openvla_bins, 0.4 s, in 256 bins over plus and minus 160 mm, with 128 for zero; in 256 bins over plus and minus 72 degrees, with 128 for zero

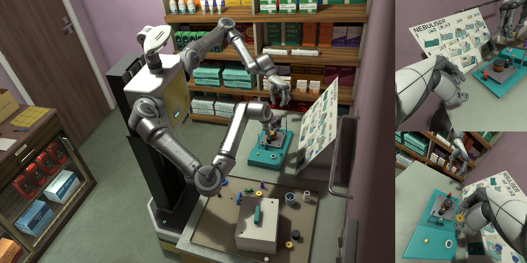R 334 3 1470, 17 75 64, 63 -58 51, 17, tips 16 34 134, 25 67 135, 6 66 135, -11 46 60. L 422 -149 1693, 1 93 36, -72 -24 65, 32, tips 15 -27 134, 25 -74 136, 7 -75 135, -11 -43 71. Base. Camera 1168, -18 -74 -65

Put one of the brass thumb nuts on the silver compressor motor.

134 97 196 127 121 121 6 127 128 128 128 128 128 128 128 128 128 128 128 128 128 128 128 128 128 77 128 128 128 128 128 128 128 128 128 128 128 128 128 128 128
